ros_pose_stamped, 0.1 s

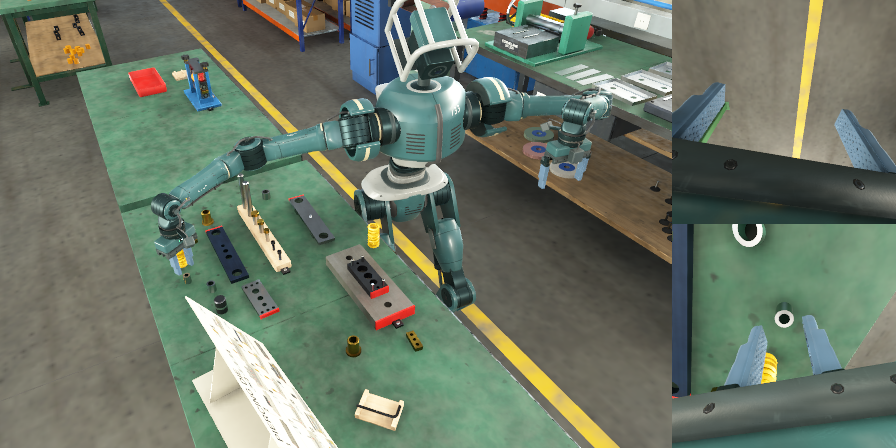R 159 -787 65, 1 1 -100, 64 -77 0, 37. L 350 290 231, 1 0 -100, 0 100 0, 110. Base. Camera 1390 -666 1067, -77 21 -61, 29 95 -4
right_pose: {position: {x: 0.1587, y: -0.7874, z: 0.0651}, orientation: {x: -0.940, y: -0.342, z: -0.005, w: 0.002}}
right_gripper: {position: 0.0369}
left_pose: {position: {x: 0.3496, y: 0.2902, z: 0.2314}, orientation: {x: 0.002, y: 1.000, z: 0.001, w: 0.004}}
left_gripper: {position: 0.1100}
base: {forward: 0.0000, left: 0.0000, turn_left: 0.000}

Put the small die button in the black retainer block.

right_pose: {position: {x: 0.1601, y: -0.7889, z: 0.0641}, orientation: {x: -0.939, y: -0.343, z: -0.002, w: 0.001}}
left_pose: {position: {x: 0.3495, y: 0.2904, z: 0.2314}, orientation: {x: 0.002, y: 1.000, z: 0.001, w: 0.004}}
base: {forward: 0.0000, left: 0.0001, turn_left: 0.000}
